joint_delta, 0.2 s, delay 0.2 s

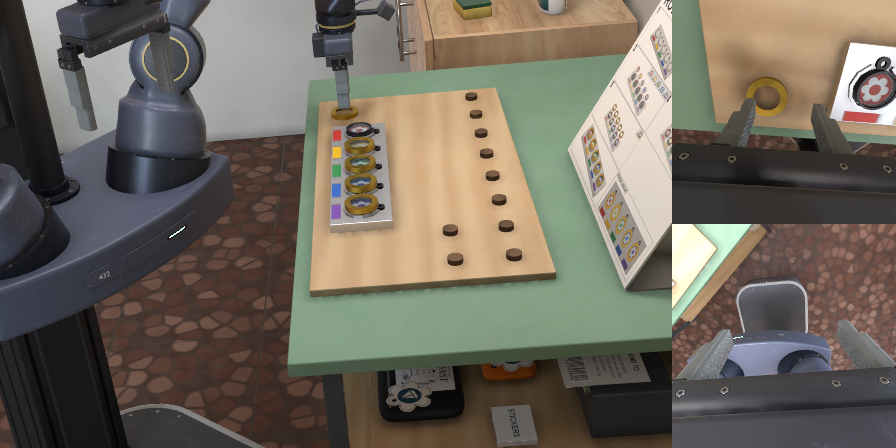R joints 79 -35 84 97 14 89 3, 335 -101 1134, 0 0 -100, 0 -100 0, 110. L joints 43 10 -39 117 5 36 -46, 122 533 861, 0 0 -100, 62 -78 0, 58. Torso joints 487. Camera 1263 -812 1583, -58 65 -49, 78 62 -9

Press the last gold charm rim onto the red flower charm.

L558540514481561486418500
